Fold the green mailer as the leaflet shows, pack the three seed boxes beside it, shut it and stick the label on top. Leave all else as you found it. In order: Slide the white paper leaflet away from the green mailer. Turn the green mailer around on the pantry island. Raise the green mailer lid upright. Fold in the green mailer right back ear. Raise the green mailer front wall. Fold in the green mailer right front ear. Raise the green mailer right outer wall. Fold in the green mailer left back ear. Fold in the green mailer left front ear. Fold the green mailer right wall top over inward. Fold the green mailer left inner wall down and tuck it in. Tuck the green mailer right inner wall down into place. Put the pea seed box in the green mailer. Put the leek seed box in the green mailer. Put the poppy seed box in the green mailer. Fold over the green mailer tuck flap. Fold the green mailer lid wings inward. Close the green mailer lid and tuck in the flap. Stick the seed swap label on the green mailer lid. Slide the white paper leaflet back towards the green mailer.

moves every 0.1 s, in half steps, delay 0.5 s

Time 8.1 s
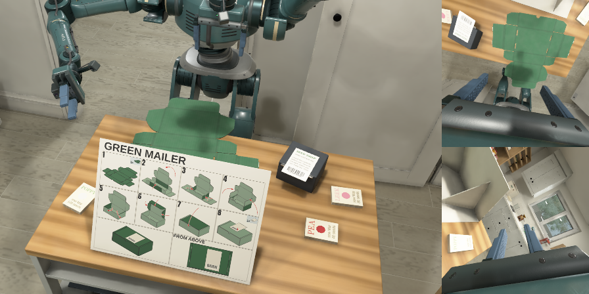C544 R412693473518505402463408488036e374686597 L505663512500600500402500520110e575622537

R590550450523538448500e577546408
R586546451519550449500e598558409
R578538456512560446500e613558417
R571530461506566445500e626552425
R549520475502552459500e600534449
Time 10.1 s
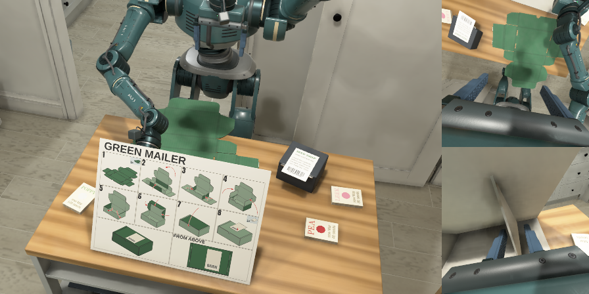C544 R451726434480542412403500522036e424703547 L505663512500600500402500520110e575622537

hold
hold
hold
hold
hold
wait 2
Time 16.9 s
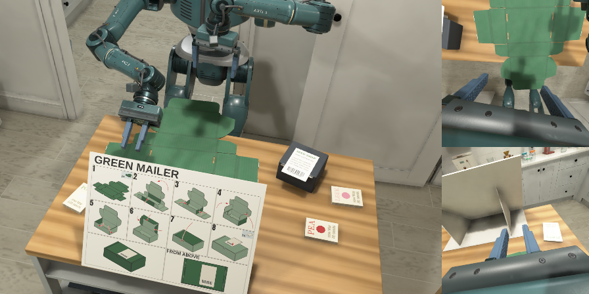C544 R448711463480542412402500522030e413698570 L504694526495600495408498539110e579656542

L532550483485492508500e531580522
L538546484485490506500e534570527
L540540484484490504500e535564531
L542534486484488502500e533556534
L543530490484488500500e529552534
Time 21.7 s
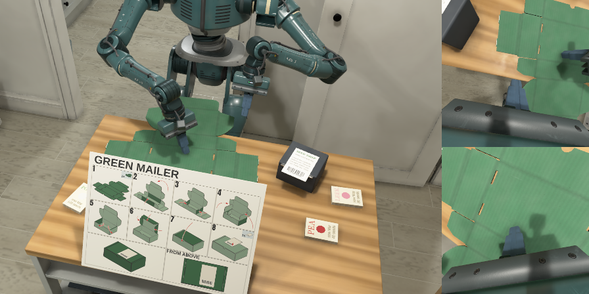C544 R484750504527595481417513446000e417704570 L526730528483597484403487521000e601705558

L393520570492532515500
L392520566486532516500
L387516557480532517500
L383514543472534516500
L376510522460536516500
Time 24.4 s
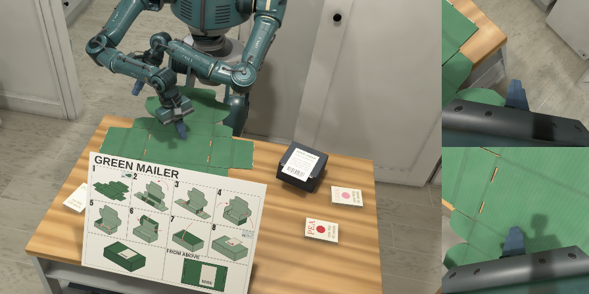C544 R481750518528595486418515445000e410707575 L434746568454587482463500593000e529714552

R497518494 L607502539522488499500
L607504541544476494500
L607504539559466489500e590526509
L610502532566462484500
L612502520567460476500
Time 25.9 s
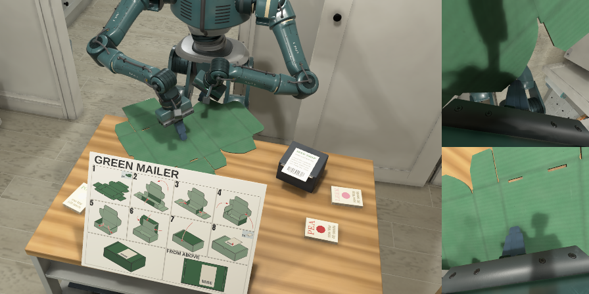C544 R481750516528595486418516445000e411706574 L496756575473588538414460531000e585723560

L561502404499486494500
L550502400499492496500
L540500399
L527500419
L517498447
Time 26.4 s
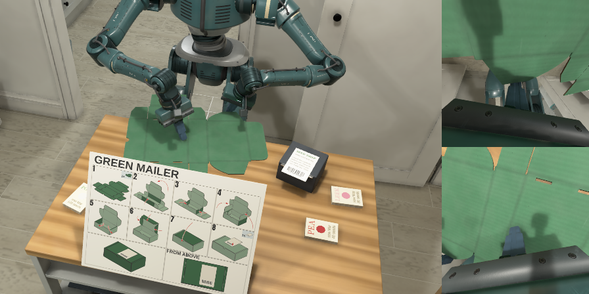C544 R481750517528595486418516445000e411706574 L523756555473590534406468508000e607710567

L520478487
L521456519
L482456545498506502500e515482506
L435468556499512504500e486500486
L408482562501516506500
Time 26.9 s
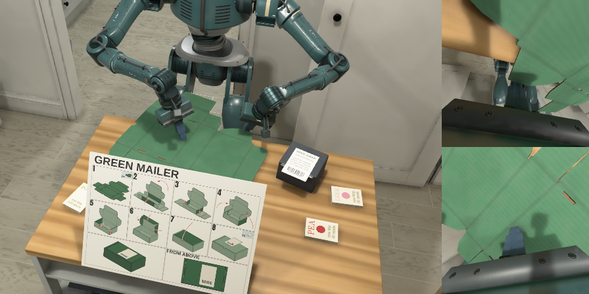C544 R481750516527595486418516445000e411706574 L534756532473590533405470503000e605708564

L401494567501518506500
L399498569497518507500
L397498570495520509500
L397500570488526512500
L401502567480530515500
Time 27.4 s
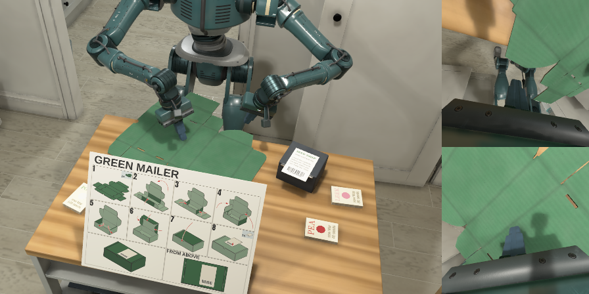C544 R481750516527595486418516445000e411706574 L530747539473591533405469508000e607705564

L399502567474532518500
L399502567473534520500
L399504567471536520500
L406504562472532518500
L443500539484520512500
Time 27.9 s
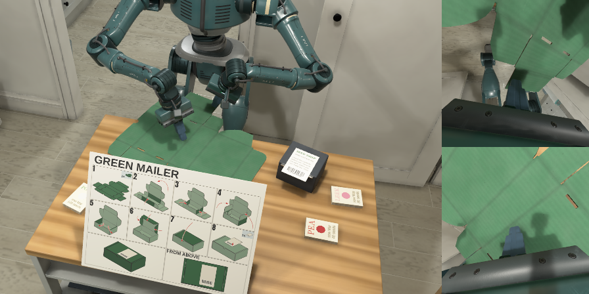C544 R481750516527595486418516445000e411706574 L500746560473591532413463532000e585716554

L481500511
hold
L502502498
L498504498500500500500
L484518490492504503500
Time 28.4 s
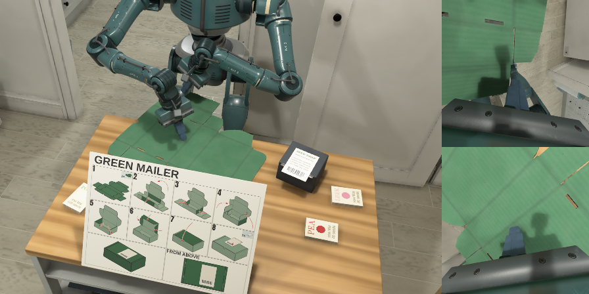C544 R481750516528595486418516445000e411706574 L474746579465592518434462565000e562721551

L473536482486508504500
L478544487490506503500
L495540495502500500500
R498518498 L540526484529482488500
R497518492 L582510470553464476500
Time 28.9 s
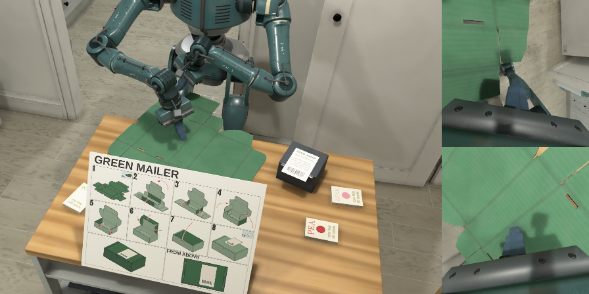C544 R481750516527595486418516445000e411706574 L473747579464592517436462567000e562721552

R497518490 L599502469554460472500
R497520494 L597500474539466474500e578482511
L595500470519472481500
R494520501 L593500462508476487500
R494520501 L588502455503478490500
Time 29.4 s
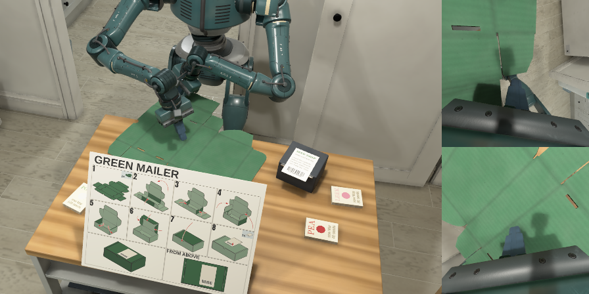C544 R481750516528595487418516445000e412706574 L475756575467591523431460560000e569724555

R496520501 L583504447501480490500
R498520500 L578504440501480492500
R498520500 L575502432501480492500
R496520499 L573506421501480490500
R497520496 L564506416501482492500
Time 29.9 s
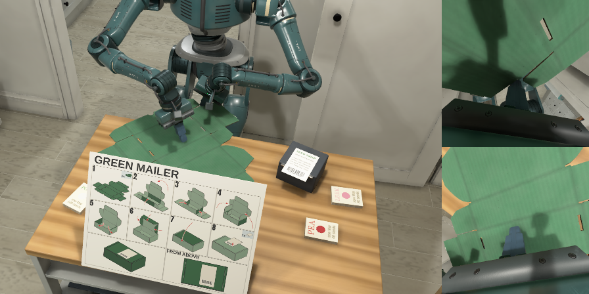C544 R481750514528595486418516445000e412706573 L500755566473588538411462526000e591718559

L554504413499486494500
L544502415499490494500
L532502429
L520502455
L519496491
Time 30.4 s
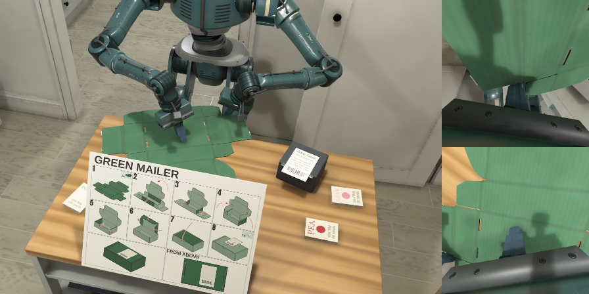C544 R481750513528595486418516445000e413706573 L519755549472590534406467509000e603710563

L523482521
L520458523
L511440508
L504456499
hold
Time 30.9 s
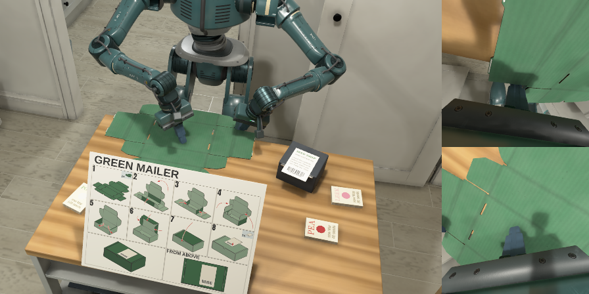C544 R481750513528595486418516445000e413706573 L529755533473591533405470503000e604708562

hold
hold
hold
R478486501509512495500 L476500489471500496540
R455458498516526484500 L452498479442500492540
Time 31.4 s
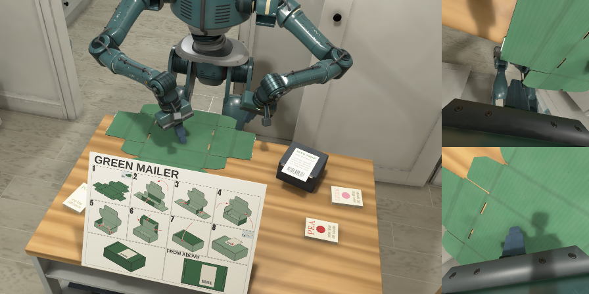C544 R481750513527595486418516445000e413706573 L532745537473591532405470503000e608703564

R432458488522544471500 L444492478432500492540
R418480482528560459500 L444492478430500492540
R412494477532568455500e448518544 L444494478430500492540
R410496477534568453500e452518545 L442494478432500492540e454526474
R410496479534568453500e458520547 L435494481432498494540e437534471
R412498479532568455500 L427496486435498495540
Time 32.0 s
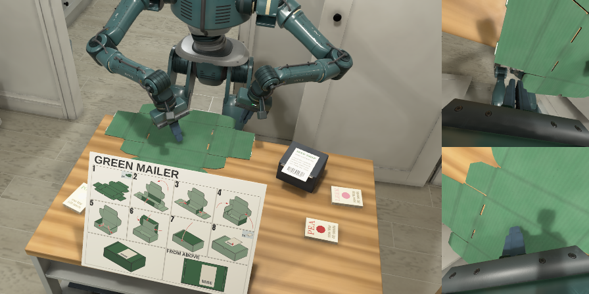C544 R475744512534593489413527458000e407705576 L526745534477597506403476511013e606704562

R412498477532570455500 L417500500447500496540
R412498477534568455500 L413506513461500498538
R414498478534566455500 L410512523476500500500
R422500477536566454500 L415516529488500502500e404530494
R442506476541558451500 L429520527494500501500e423520499
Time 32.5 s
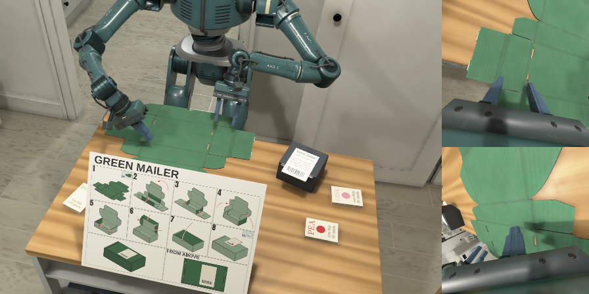C544 R451742506564575485429566526000e395711588 L509743529483583446402493520058e591713555

R464512475549548446500 L446524520494500501500e442518506
R490520475554538444500 L469528511
R515522476552528444500 L490526503
R550516470531516465500 L500516500
R577510462 L504512499
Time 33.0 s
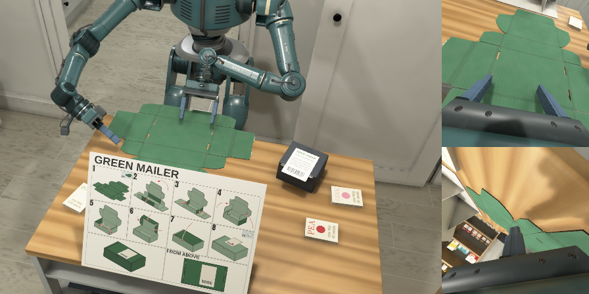C544 R428742500575553461494565576000e391715597 L486746534484566426402500521100e564722553

R589506461500500498500
R584502464497498496500
R561488475494490487500
R536474485490484473500
R521472493490486473500 L503492490
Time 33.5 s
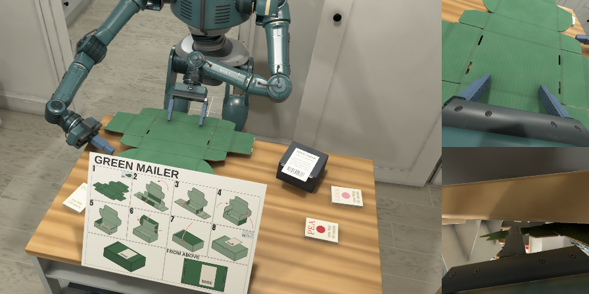C544 R432746492584534457536523590000e401718588 L480751536484564425402499521101e561725554

R512484498494492487500 L504466473
R504496499497498496500 L501456453498500500500
L499472437496500501500e509472480
L499498437494498501500e512480486
L497520454
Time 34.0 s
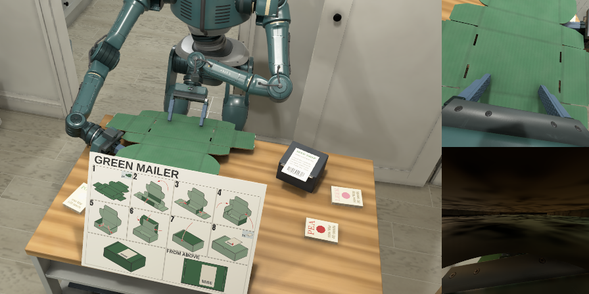C544 R448743485591520463532523592000e415713576 L480751537483564425402499521100e561725554

L499534476498500500500
L501540492
R500494502482496505500 L501542496
R504480501447486512500
R509466509424476517500 L504530501
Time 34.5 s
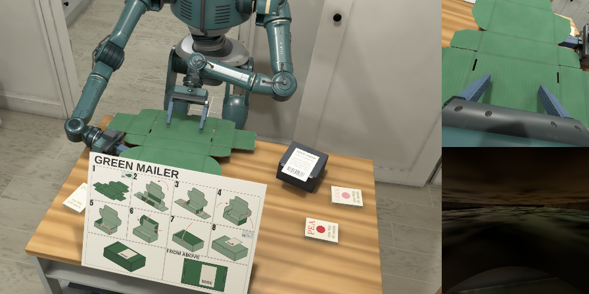C544 R449742485592516465531524592000e416713575 L480746523484562423402500520100e563720551

R516458524418472518500
R520456540418470518500e471522524
R520460552422466519500
R521466562427464523500
R522476568429464527500
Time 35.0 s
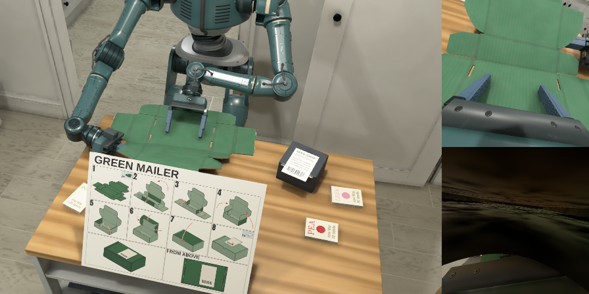C544 R450739486594513467523549584000e416712574 L479750520483559421402499521100e564721552

R520490568446470530500
R520502568473484534500
R520512566491496536500e444512557
R517520560501502534500
R516526552505504532500 L505530503
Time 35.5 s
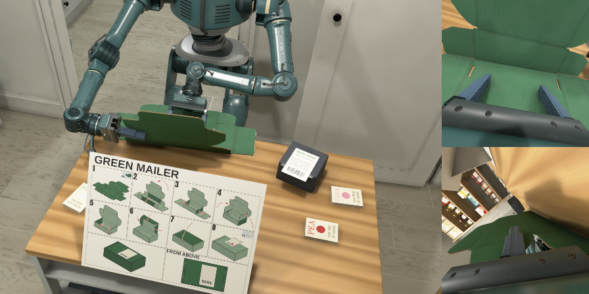C544 R454728500598515487489595529000e408717582 L480750520483559421402499521100e564721552

R515528544504504530500
R511524533503504522500
R504512516501502510500
R503506506
R503504504
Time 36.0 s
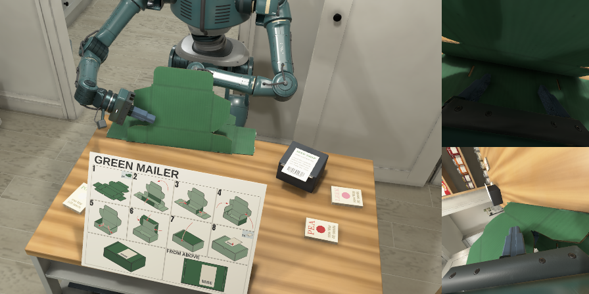C544 R459730518589544491456589509000e395720596 L480750520483558421402499521100e564721552

R503504504504496499500
hold
hold
R498486470503488479500 L505530503512494496500
R491468437502480457500 L505532503516486496500
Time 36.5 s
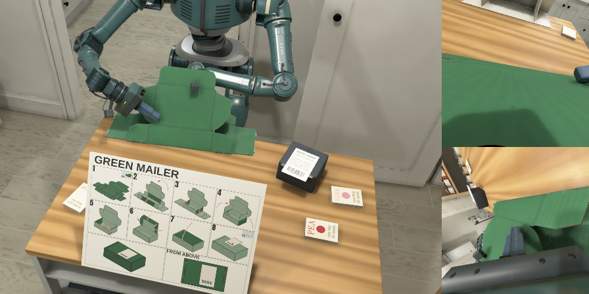C544 R461734523582556488445583511000e392719599 L480750521483558420402499521100e564722552

R486470417507490452500 L504530499525490494500
R486484417518504457500 L504530499535496493500
R473504425515506476500 L506530499542498494500e497490492
R452526436502502502500 L504528501547500493500
R437544457492500529500 L504528501551500492500
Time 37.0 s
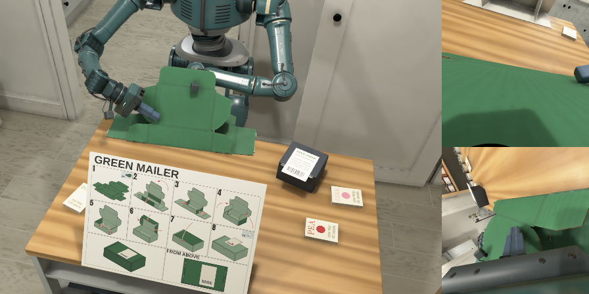C544 R460731519588547494453588509000e398719592 L480750521485559421402499518100e562722552

R428558478485498551500 L504528501553500490500
R431562500486500557500 L504526501549500491500
R452556517491506550500 L504524501540500494500
R468550533496510545500 L504524501532500495500
R489536546497510533500e437522568 L505522503521500495500
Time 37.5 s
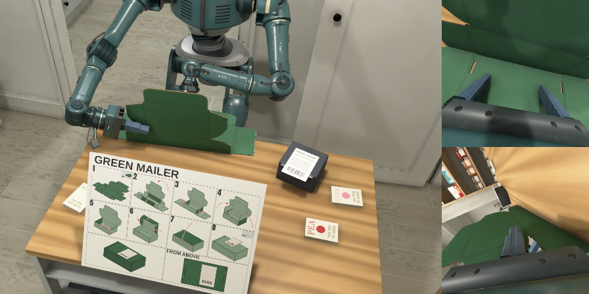C544 R452732500595530497471595515000e410708575 L480750520491581442401499514100e559719549

R510520557497508521500
R525510561498504514500
R534512556502500514500
R545508542502500516500
R554508535504498516500
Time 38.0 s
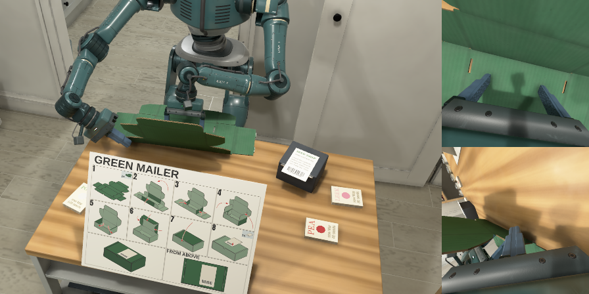C544 R438746504572569490432573510000e396711587 L480751520495596473401499514100e554716548

R549494515502498514500
R549494505502500514500
R547498493502500514500
R544504483502500514500
R539508476502500512500
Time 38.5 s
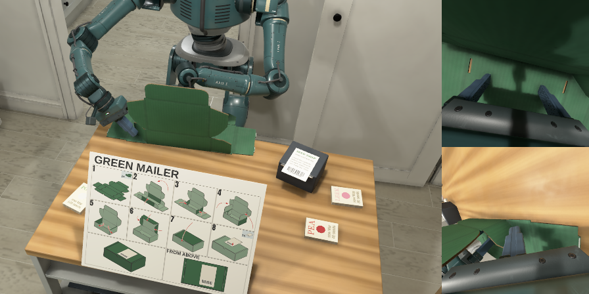C544 R445747518560579485422561512000e389712596 L480751520496597475401499514100e554716548

R532510471501500510500
R519508477501500508500
hold
R487498508499500496500
R469494523498500488500
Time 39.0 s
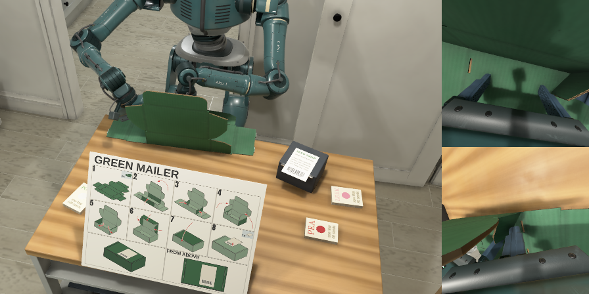C544 R458746517549586487414550513000e396711588 L480751520496597475401499514100e554716548

R453494527498500484500
R443494526499500482500
R453490553492504475500
R473484593483512466500e423508637
R494484614480514460500e424494659
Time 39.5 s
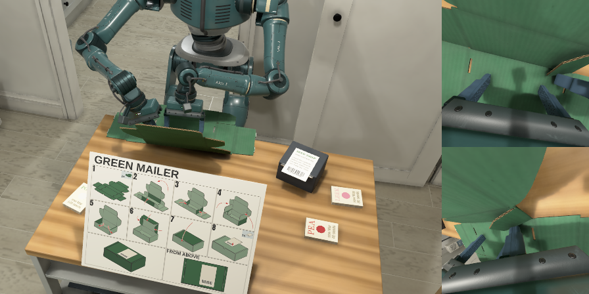C544 R459747516547587487413548513000e395711588 L480751520496597475401499514100e554716548

R508490612481514454500e442480654
R515496603483514452500
R518502584487512455500
R521506572490510459500
R522510566490510461500
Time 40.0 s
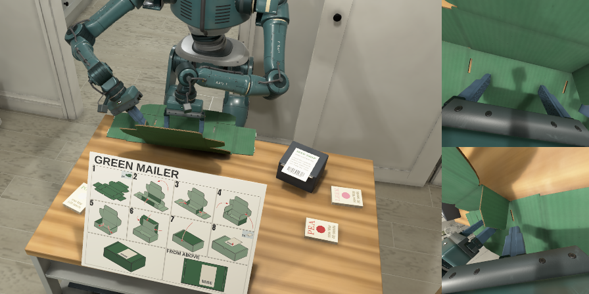C544 R448743533565572476428568511000e379713617 L480751520496597475401499514100e554716548

R527530561491510453500
R537556549490508443500
R540566508490508447500
R537556450493504463500
R529536435497500480500
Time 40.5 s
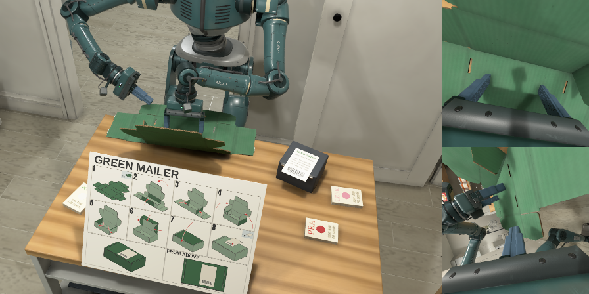C544 R453743557584537460462592507000e374709647 L480751520496597475401499514100e554717548

R513516466
hold
hold
R500498500
R502480500501500504500
